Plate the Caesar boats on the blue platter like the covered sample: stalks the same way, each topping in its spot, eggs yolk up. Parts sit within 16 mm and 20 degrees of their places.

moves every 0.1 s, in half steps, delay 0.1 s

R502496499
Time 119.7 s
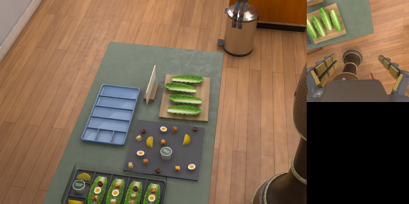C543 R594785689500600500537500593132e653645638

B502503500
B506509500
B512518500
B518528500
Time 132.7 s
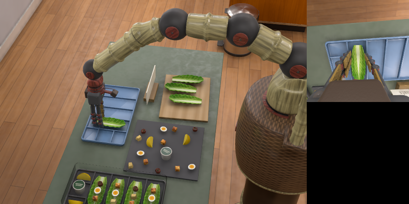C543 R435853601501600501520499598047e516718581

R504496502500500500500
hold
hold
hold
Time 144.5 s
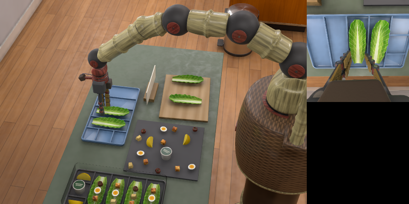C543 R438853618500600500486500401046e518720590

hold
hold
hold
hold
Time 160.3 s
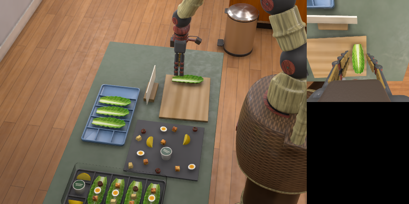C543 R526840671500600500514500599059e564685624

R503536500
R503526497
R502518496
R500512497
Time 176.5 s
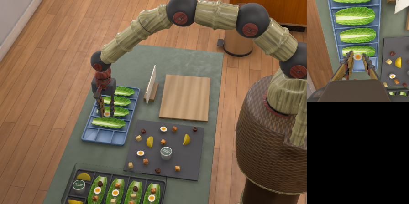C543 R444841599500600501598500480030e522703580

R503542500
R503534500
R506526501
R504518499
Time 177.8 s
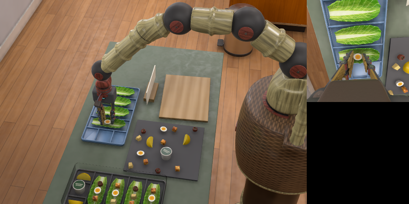C543 R443853599500600500598500479030e519712580

hold
hold
hold
hold
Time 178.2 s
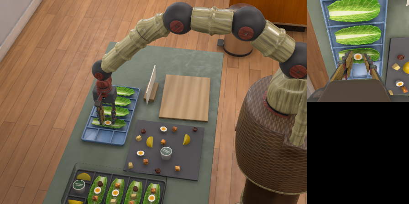C543 R443853599500600500598500479035e520712580

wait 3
R503476500500500500495
R503458497
R511438488
R527438473
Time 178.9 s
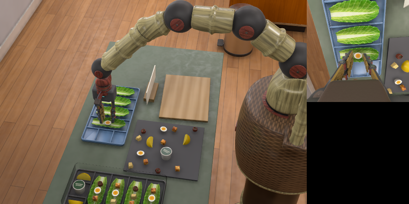C543 R443849599500600500598500479035e520709580

R548446445
R568464420
R580482405
R583490403
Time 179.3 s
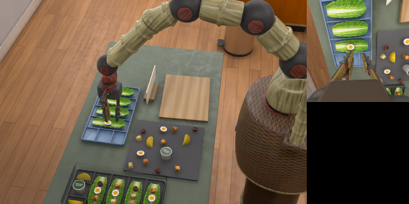C543 R452839589499600500598501479030e526695574

R586498403
R584498404
R584498404499502498500
R584496401
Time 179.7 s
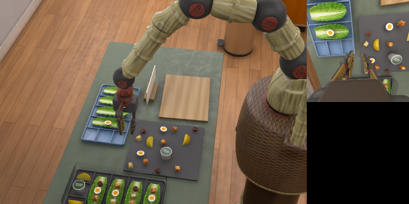C543 R466838571499600501598501479030e532685563

R584496401
R584496401
R583496405
R578500412
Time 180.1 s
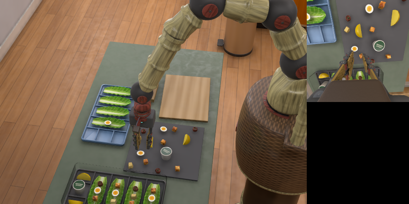C543 R485838548499600501598501478030e539678550

R557516434499500498500
R538532458
R517526483
R506510495
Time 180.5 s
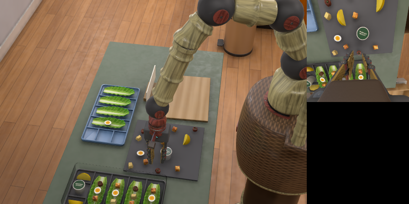C543 R497842533500600501598501479030e542678541

hold
hold
hold
hold
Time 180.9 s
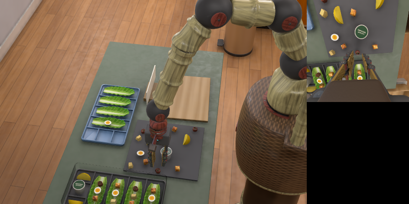C543 R498843533500600500598500478030e541679540

R498512501500496500500
R496528501500492500500
R497538503
R498536501
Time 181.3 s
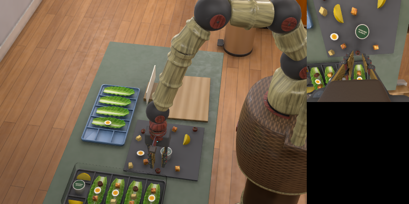C543 R497846533500600500598500481030e539682540

R503528500
R506518501
R503508500
R503504500
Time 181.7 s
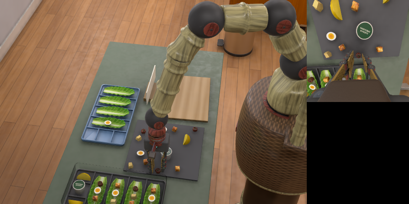C543 R497853533501600500598500482030e536687540

hold
hold
hold
R503498503500500500491
hold
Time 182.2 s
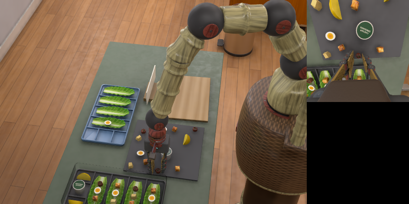C543 R497854533500600500598500482030e536688539

hold
R503496500
hold
hold
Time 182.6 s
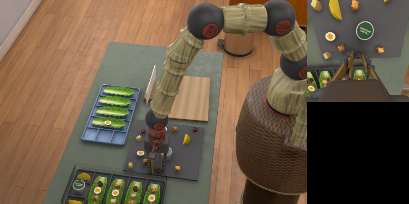C543 R497854533500600500598500482027e536688540

hold
hold
R501478502
R500458503
R491440510
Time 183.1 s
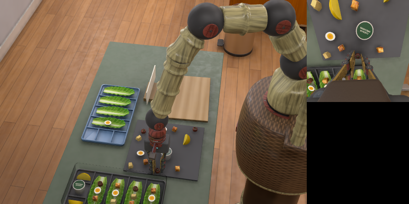C543 R497853533501600501598500482021e536687540

R482436525
R456440550
R435450572
R421464586500502500500
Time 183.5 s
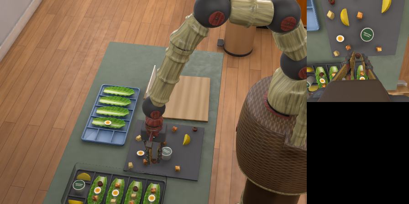C543 R492841538500600500598500482021e540679544

R421478589
R422488588
R422492588
R421494589501502502500
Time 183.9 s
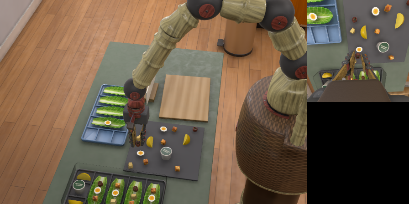C543 R476837556501600500598499481021e535681555

R421498589
R421498589
R421496589
R421496589
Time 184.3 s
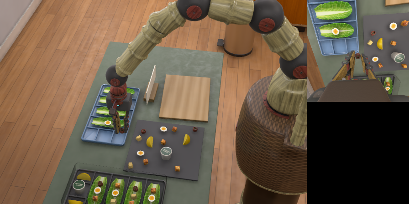C543 R459837574501600500598499480021e529689566

R422500588501502502500
R424514587
R428528583
R447542562
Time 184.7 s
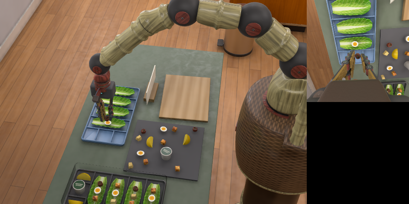C543 R442838592501600500598499479021e522702575

R468548540
R489544515
R498534504
R504524499
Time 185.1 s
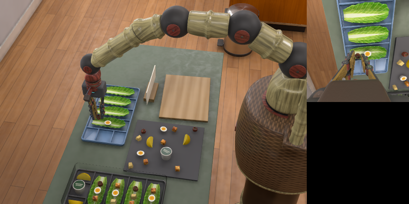C543 R434847602502600500598499479021e517716581

R506518498
R503510500
R501504502
hold
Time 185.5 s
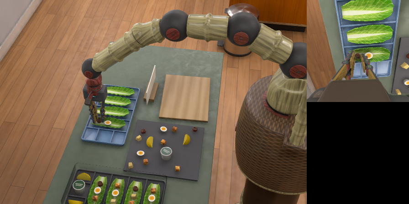C543 R434852601501600501598500479021e516720581

hold
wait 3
R504496499
hold
Re490506503
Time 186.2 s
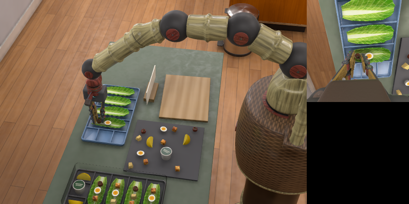C543 R434852601500600501598500479021e516720581

hold
hold
hold
R503494500500500500504
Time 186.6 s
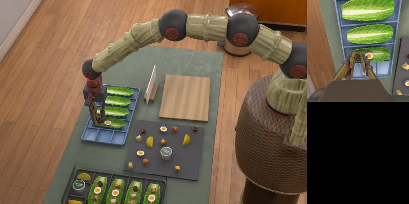C543 R434852601500600501598500479021e516719581

hold
hold
hold
hold
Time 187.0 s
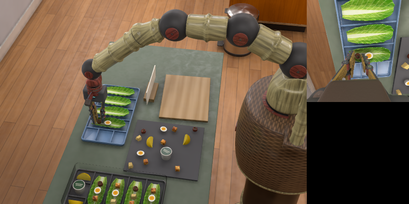C543 R434852601500600501598500479023e516719581

R504496502
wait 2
R503478500500500500503
R504458499
R511438491498498501500
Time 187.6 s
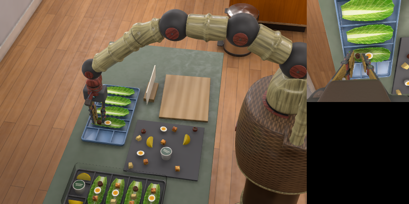C543 R434852601501600501598499479025e516718581

R526438475498496501500
R546450452500490500500
R565470431502486499500
R577488418500484497500
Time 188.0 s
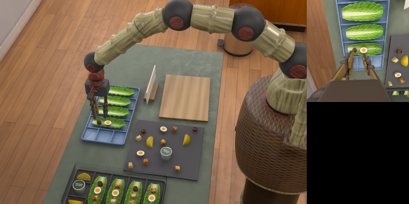C543 R438840596499600500598501482028e520705578

R577494415499482498500
R579496416499482498500
R579496416499482498500
R580496415499482498500
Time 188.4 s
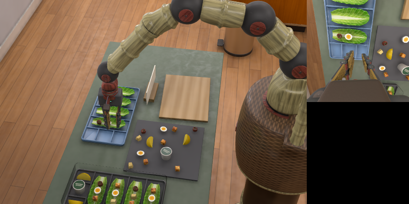C543 R453839579500600501600500495028e525693568

R580496415499482498500
R580496415499482498500
R579498416499482498500
R576498419499484498500
